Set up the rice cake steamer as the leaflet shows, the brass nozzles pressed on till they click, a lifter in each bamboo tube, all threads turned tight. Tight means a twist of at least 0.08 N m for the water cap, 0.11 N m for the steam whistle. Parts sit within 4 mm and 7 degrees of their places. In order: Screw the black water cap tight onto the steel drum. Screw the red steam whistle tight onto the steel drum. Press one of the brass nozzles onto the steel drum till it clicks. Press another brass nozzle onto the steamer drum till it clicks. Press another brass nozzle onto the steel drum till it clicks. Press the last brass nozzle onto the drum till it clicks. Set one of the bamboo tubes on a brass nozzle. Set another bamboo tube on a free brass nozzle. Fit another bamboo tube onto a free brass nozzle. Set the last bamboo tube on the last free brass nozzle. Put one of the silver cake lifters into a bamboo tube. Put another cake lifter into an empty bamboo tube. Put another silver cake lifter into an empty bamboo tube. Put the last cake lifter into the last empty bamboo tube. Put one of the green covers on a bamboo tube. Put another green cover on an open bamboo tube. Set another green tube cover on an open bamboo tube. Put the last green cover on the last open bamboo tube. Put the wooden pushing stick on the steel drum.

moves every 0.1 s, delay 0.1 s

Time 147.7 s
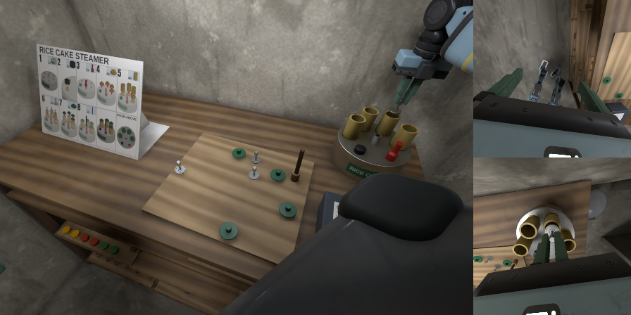C544 R613586391500600499597499476011e617543315 L426564261500600500561500579110e379515200 E464545

R500508500
R500510500
R499510500
R499512500
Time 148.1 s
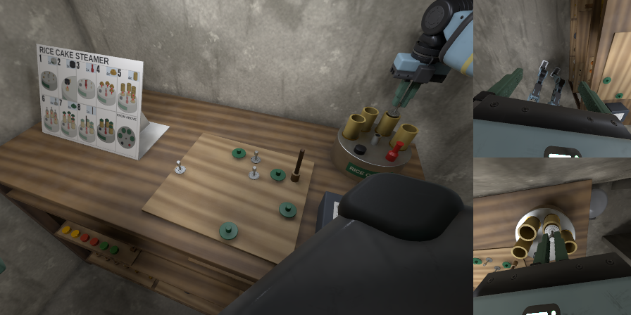C544 R613590391501600499597499475011e618544315 L426564261500600500561500579110e378515200 E464545

R500514500
R500513500
R500511500
R500506500
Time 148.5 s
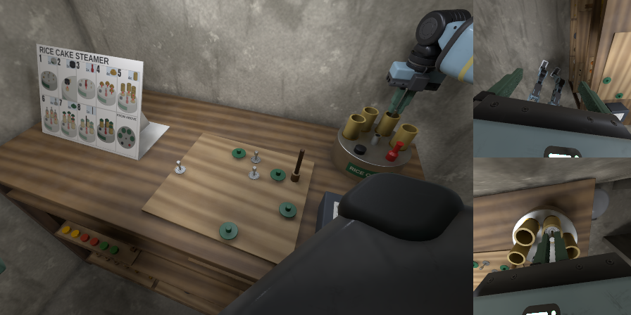C544 R613595391501600499597499475011e618544315 L426564261500600500561500579110e378515200 E464545

hold
hold
R500500500500500500511
hold
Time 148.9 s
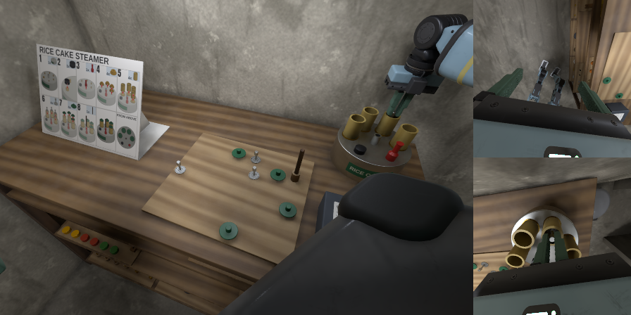C544 R613596391500600499597499475011e618544314 L426564261500600500561500579110e379515200 E464545

hold
hold
R500496500
R500488500
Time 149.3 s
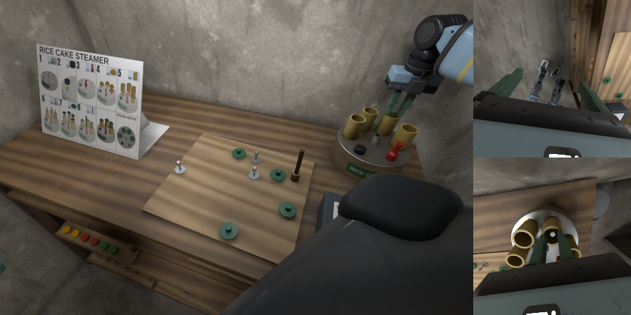C544 R613596391500600499597499475022e618544314 L426564261500600500561500579110e379515200 E464545

R496482500
R490479499
R479482497500500500506
R467488495
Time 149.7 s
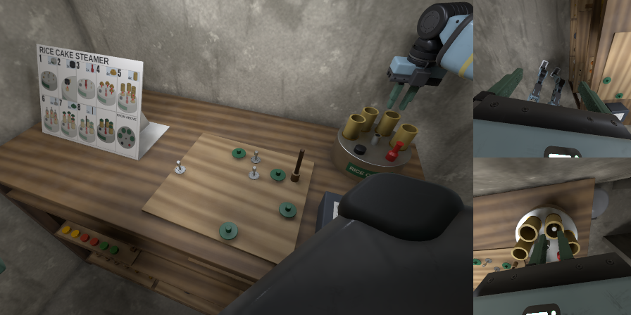C544 R610588391500600500597500475022e618543315 L426564261500600500561500579110e378515200 E464545

R457496494
R451503494
R448509494
R448513493
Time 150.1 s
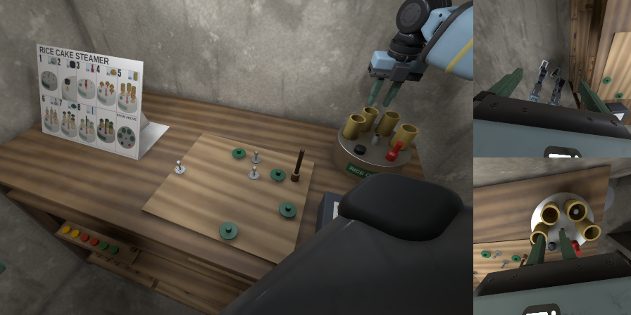C544 R591587388501600500597499475028e615545317 L426564261500600500561500579110e379515200 E464545

R448515493
R449516494
R449518494
R450519494e482508514
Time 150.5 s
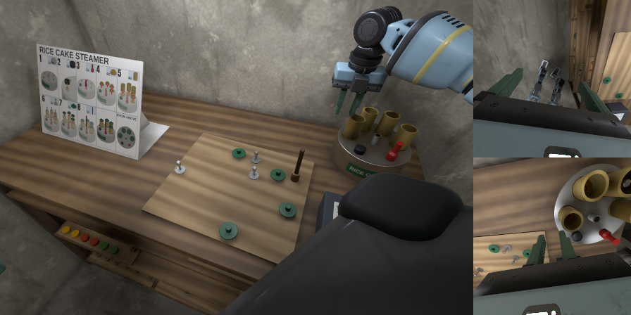C544 R571593386501600500597499475028e611548321 L426564261500600500561500579110e378515200 E464545

R450520493e480509514
R450520494
R451522494
R451523494
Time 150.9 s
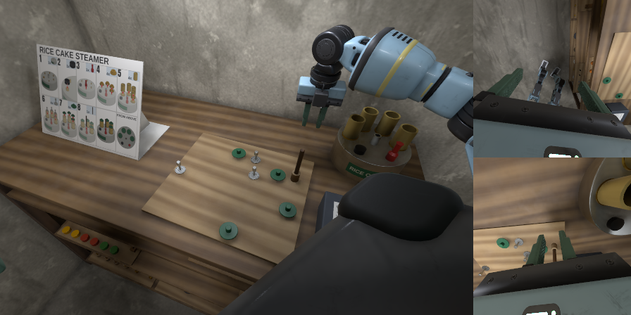C544 R549602383501600500597499475028e602553327 L426564261500600500561500579110e378515200 E464545

R452523494
R452524494
R456522494
R461520495500499500500
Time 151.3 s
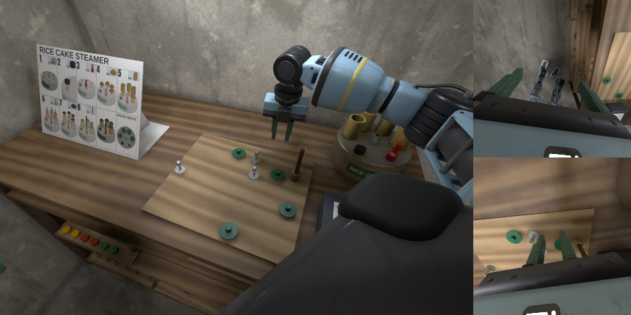C544 R528612380501600499597499475028e589561333 L426564261500600500561500579110e378515200 E464545

R470516497
R480511498
R489506499
hold
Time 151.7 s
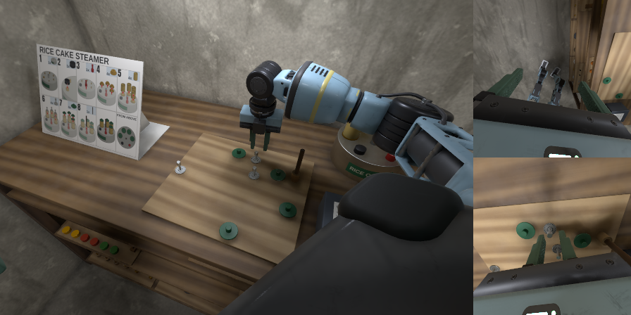C544 R515619379501600499597499476028e578565335 L426564261500600500561500579110e379515200 E464545

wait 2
R500500500
hold
R500503499
R500506499
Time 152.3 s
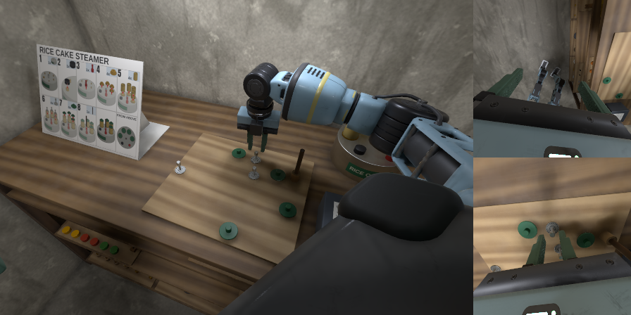C544 R514620379501600500597499476028e578566336 L426564261500600500561500579110e378515200 E464545

R500508500e501499500
R500509500
R500507500
R500504500
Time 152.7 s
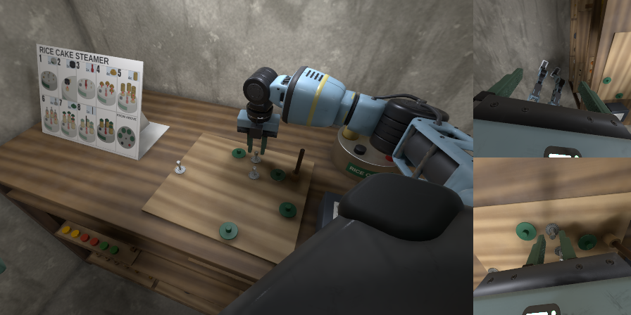C544 R514623378501600500597499476028e578566336 L426564261500600500561500579110e378515200 E464545

R500502500
hold
hold
R500500500500500500481
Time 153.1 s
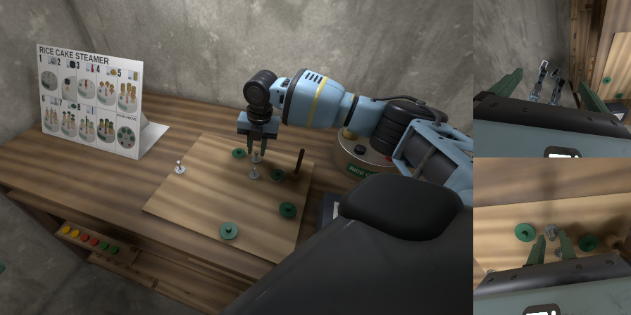C544 R514624378501600500597499476028e578566335 L426564261500600500561500579110e379515200 E464545

hold
hold
hold
R500499500
